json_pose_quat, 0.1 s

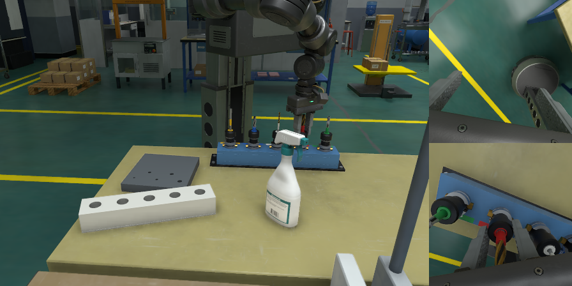R 381 -109 115, 0 0 -100, -13 -99 -1, 34. L 376 510 441, 0 0 -100, 0 -100 0, 110. Base. Camera 991 -936 503, -72 56 -39, 61 79 0
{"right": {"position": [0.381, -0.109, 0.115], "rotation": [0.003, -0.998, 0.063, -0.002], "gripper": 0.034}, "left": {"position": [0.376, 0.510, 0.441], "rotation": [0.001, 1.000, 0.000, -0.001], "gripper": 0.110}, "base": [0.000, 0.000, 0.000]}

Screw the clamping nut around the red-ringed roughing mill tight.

{"right": {"position": [0.380, -0.109, 0.115], "rotation": [-0.002, -0.948, 0.319, 0.000], "gripper": 0.024}, "left": {"position": [0.375, 0.510, 0.441], "rotation": [0.000, 1.000, 0.000, 0.000]}}
